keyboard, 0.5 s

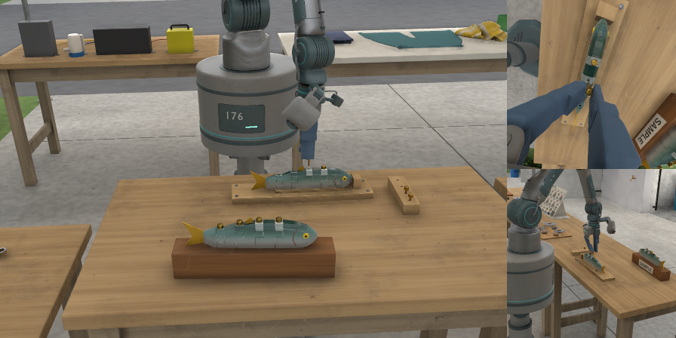R 124 513 1139, -4 100 -7, 5 -7 -100, 10. Base. Camera 631, -1 44 90, 100 2 0

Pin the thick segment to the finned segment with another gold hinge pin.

> f16 s1 x2
